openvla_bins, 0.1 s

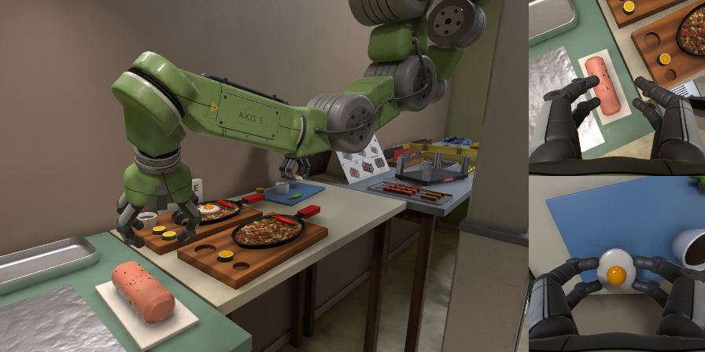R 124 15 1333, -2 97 24, -69 16 -70, 41, tips 18 -29 131, 18 28 131, -18 28 131, -18 -28 131. L -174 89 545, -19 73 66, 93 -7 35, 49, tips 18 33 147, 18 -33 147, -18 -33 147, -18 33 146. Base. Camera 365, 1 -97 -23

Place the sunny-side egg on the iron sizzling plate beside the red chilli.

124 128 109 128 119 126 51 128 128 128 128 128 128 128 128 128 128 128 128 128 128 128 128 128 128 100 128 128 128 128 128 128 128 128 128 128 128 128 128 128 128
